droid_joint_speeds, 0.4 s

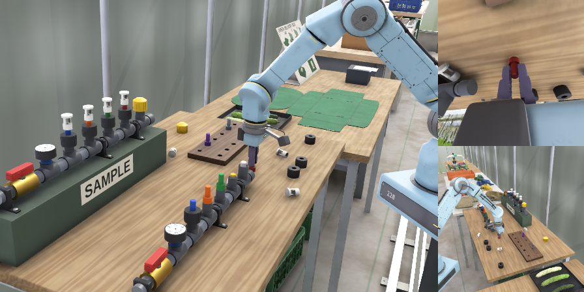R joints 11 43 -22 103 13 45 -14, 523 -231 32, 0 0 -100, -71 -71 0, 11. Torso joints 512. Base. Camera 1078 882 571, -35 -86 -37, -93 36 5

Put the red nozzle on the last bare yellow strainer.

[-0.04, -0.09, -0.05, -0.03, -0.09, 0.13, 0.01, 0.89, 0.000, 0.000, 0.000, 0.000]
